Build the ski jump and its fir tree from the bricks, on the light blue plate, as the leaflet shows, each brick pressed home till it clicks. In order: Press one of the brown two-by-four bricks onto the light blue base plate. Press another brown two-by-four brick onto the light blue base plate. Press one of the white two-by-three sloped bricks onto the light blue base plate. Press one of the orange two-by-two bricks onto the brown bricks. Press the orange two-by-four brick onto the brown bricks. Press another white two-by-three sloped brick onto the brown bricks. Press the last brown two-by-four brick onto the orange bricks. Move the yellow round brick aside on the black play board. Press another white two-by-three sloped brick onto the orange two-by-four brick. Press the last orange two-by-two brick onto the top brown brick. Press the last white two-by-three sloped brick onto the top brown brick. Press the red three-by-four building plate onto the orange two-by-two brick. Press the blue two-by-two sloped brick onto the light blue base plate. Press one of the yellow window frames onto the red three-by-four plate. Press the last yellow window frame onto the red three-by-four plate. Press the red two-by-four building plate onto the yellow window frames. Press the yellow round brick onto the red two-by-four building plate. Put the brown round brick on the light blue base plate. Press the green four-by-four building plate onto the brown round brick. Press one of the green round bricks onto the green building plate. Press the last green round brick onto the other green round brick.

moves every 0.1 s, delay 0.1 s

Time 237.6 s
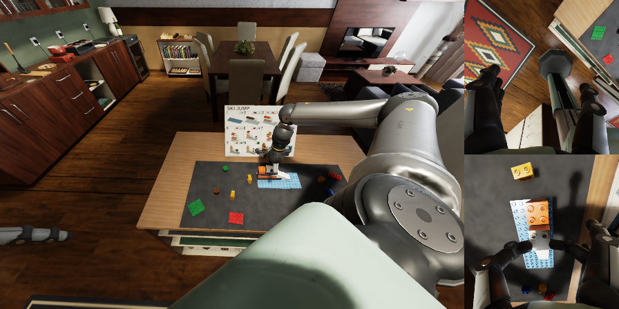C548 R550657364500600500500500600025t500476630i523578645m500519630r477578645e604552327 L407576255500600499584501554126t500576645i523426647m500426647r477426647e389489181 E467548

hold
R500499499
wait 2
R499500498
R498502498500499500500
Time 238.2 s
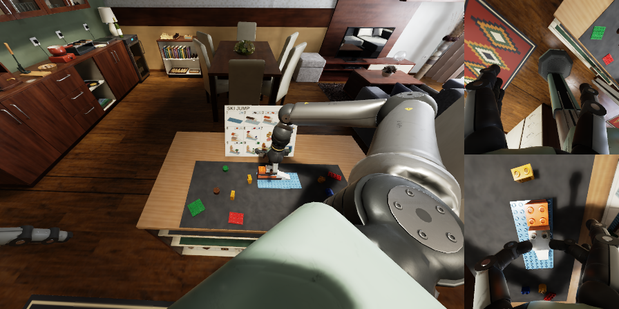C548 R549657365500600500500500600025t500476630i523578645m500519630r477578645e604552327 L407576255500600499584501554126t500576645i523426647m500426647r477426647e389489181 E467548

R498503498
R499502499
R499501499
hold
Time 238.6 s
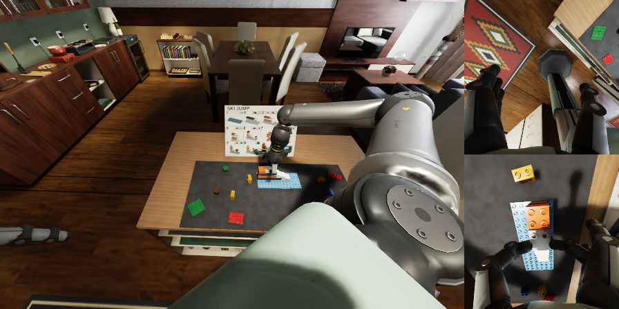C548 R549658365500600499499501600025t500477629i523578645m500519631r477578645e603552328 L407576255500600499584501554126t500576645i523426647m500426647r477426647e389489181 E467548

hold
R499505499
R499508499
R500510499500500500500
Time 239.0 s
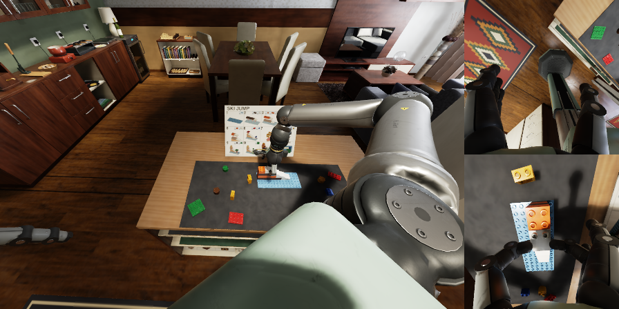C548 R549659365500600500499500600025t500477629i523578645m500519631r477578645e603553329 L407576255500600500584500554126t500576645i523426647m500426647r477426647e389489182 E467548

R500511499
R500510499t500518490m500472482
hold
hold
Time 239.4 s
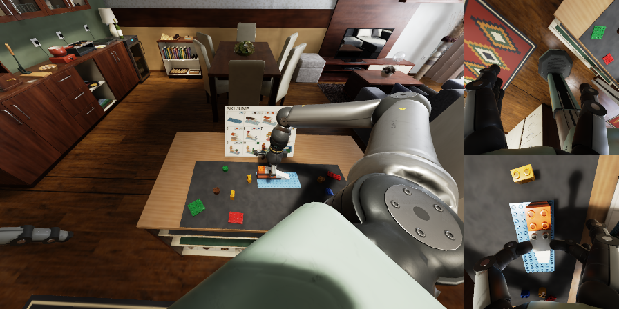C548 R549660365500600500499500600026t500476628i523578645m500520629r477578645e602553330 L407576255500600500584500554126t500576645i523426647m500426647r477426647e389489183 E467548

R500505499
R500501499t500514494m500478489
R500501499t500505498m500492497
Rt500500499m500499500
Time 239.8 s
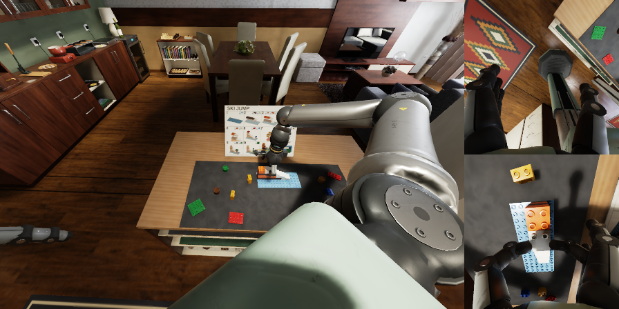C548 R549659365500600499499501600025t500476628i523578645m500519629r477578645e603553329 L407576255500600499584501554126t500576645i523426647m500426647r477426647e389489182 E467548

Rt500499499m500501500
hold
Rt500498500m500502500
Rt500496501i500502499m500504501r500502499
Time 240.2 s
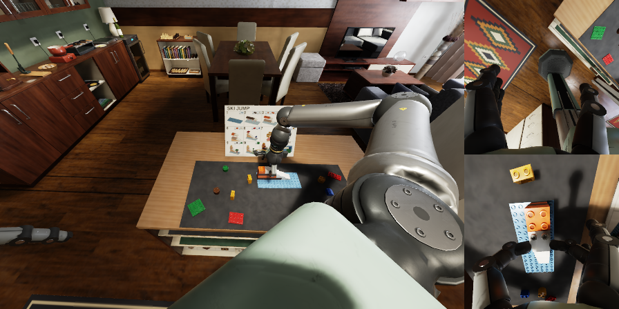C548 R549660365500600499499501600028t500474627i523578645m500520629r477578645e603553329 L407575255500600499584501554126t500576645i523426647m500426647r477426647e389489181 E467548

R500499499t500494502i500509495m500508501r500509495
Rt500496501i500514492r500514493
Rt500499501i500514492m500504501r500518489
Ri500512492r500514491
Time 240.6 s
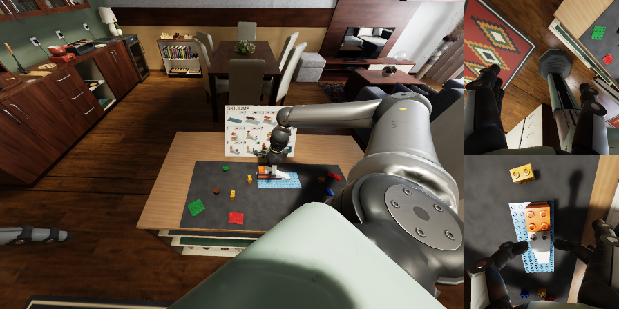C548 R549660365500600499499501600039t500471629i523592637m500527630r477593636e603553328 L407575255500600499584501554126t500576645i523426647m500426647r477426647e389489181 E467548

Ri500510493r500510492
R499497498t500499500i500508494m500501500r500506495
R499487497500498500500t500496500i500506495m500504500r500504497
R497478495500494500500
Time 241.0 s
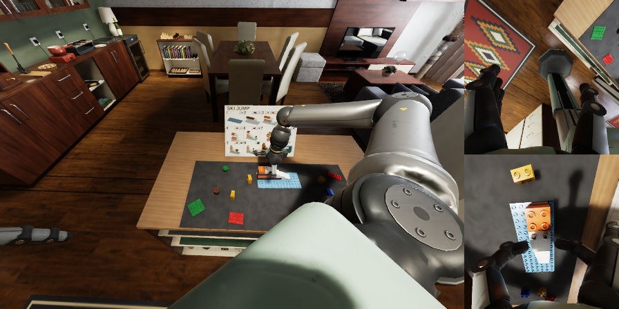C548 R548656364500600499497501600042t500469629i523601630m500529631r477602629e603552328 L407575255500600499584501554126t500576645i523426647m500426647r477426647e389489181 E467548

R492477488500483499500r500501499
R486481481500472499500
R482486477501465500500e495494504 Le500500502
R480490475501462500500r500503497
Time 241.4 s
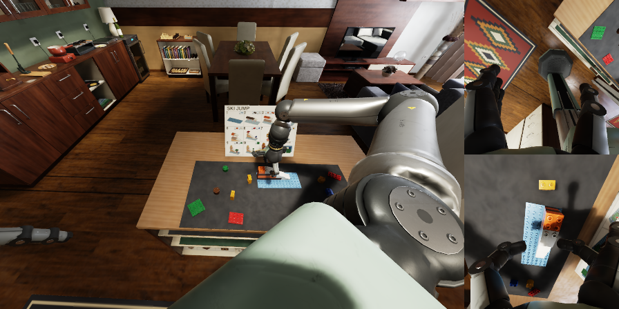C548 R542649356501600500454500589046t500467629i523602629m500531631r477599632e604550328 L407575255500600499584501554126t500576645i523426647m500426647r477426647e389489181 E467548

R481494475500462500500
R481497474500461499500r500504496
R480499474500461500500
R480500474500461500500r500504496e485496511
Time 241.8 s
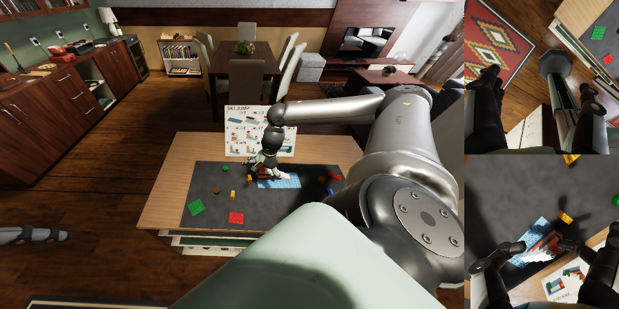C548 R533648346501600500412501548046t500467629i523602629m500531631r477600632e600549331 L407575255500600499584501554126t500576645i523426647m500426647r477426647e389489181 E467548

R481501474500462500500r500504496e482495512
R481501475500462500500
R481503475500461500500
R481504474500461500500
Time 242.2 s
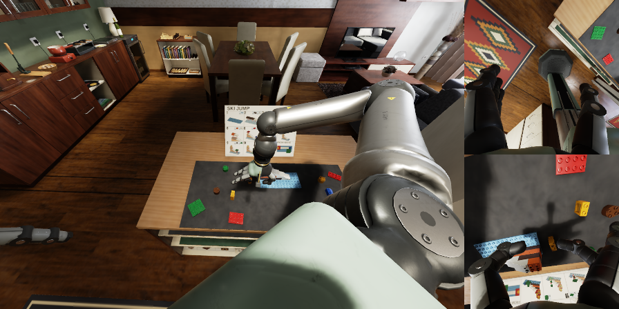C548 R526649336501600500400501498046t500467629i523603629m500531631r477600632e592548336 L407576255500600499584501554126t500576645i523426647m500426647r477426647e389489181 E467548

R482506474500462500500e475499514
R481507475500462501500e474499513
R481509475500462501500e472501513
R481510476500462500500
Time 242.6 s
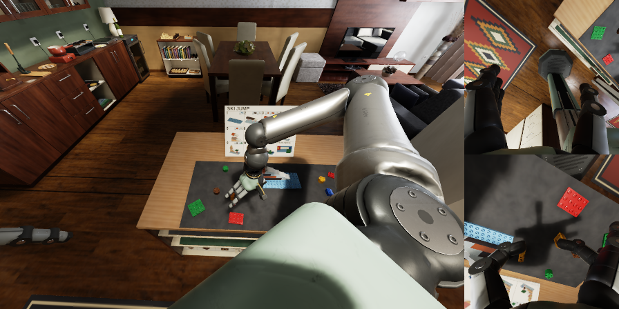C548 R517652326501600500418501443046t500467629i523603629m500531631r477600632e581548342 L407575255500600499584501554126t500576645i523426647m500426647r477426647e389489181 E467548

R481512475500461500500
R482515475500462501500
R482519477500464501500
R484524479500467501500e465513507
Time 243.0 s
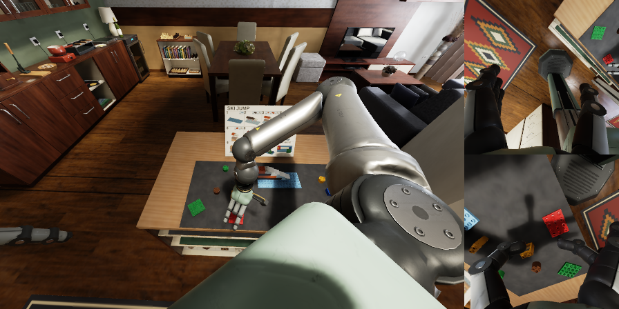C548 R509660315500600500463500407046t500467629i523603629m500531631r477600632e565553347 L407575255500600499584501554126t500576645i523426647m500426647r477426647e389489181 E467548

R488527484500476501500e472516504
R493525490500486500500
R498515495500494500500
hold
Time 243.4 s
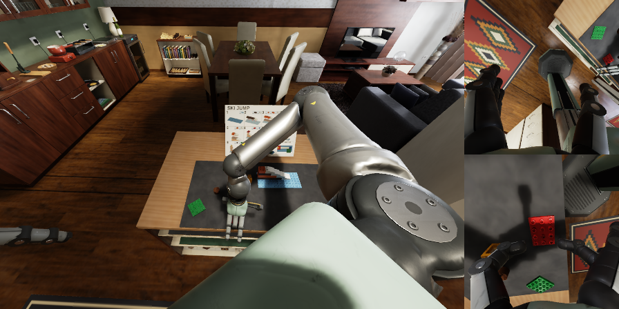C548 R505669311501600500487500401046t500467629i523603629m500531631r477600632e556558348 L407575255500600499584500554126t500576645i523426647m500426647r477426647e390489181 E467548

hold
hold
hold
hold
hold
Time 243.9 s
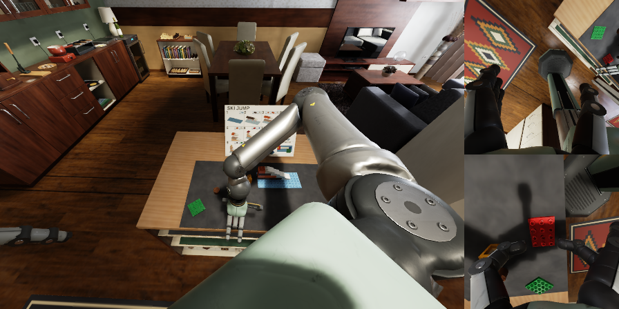C548 R505669311500600500487500401046t500467629i523603629m500531631r477600632e556559348 L407575255500600499584500554126t500576645i523426647m500426647r477426647e390489181 E467548

R501500499
R502500499
hold
hold
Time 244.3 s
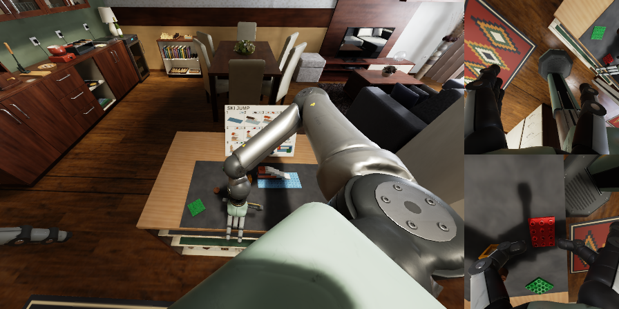C548 R506669311500600500487500401046t500467629i523603629m500531631r477600632e557559348 L407575255500600499584500554126t500576645i523426647m500426647r477426647e389489181 E467548

hold
R499504499
R499510499
R499515499
R500516499
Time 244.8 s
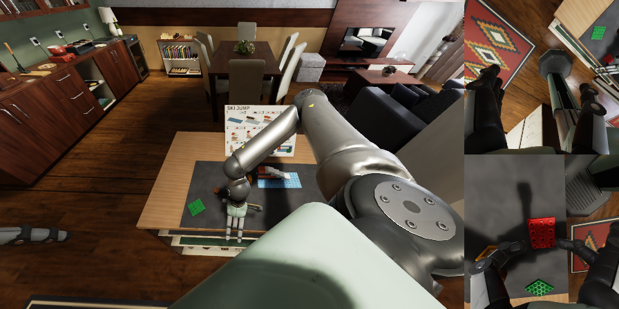C548 R505674311500600500487500401046t500467629i523603629m500531631r477600632e556561348 L407575255500600499584500554126t500576645i523426647m500426647r477426647e390489181 E467548

R500514499
R500510499m500498500r500503497
Rt500504500m500495500
R501501500t500507500m500491500
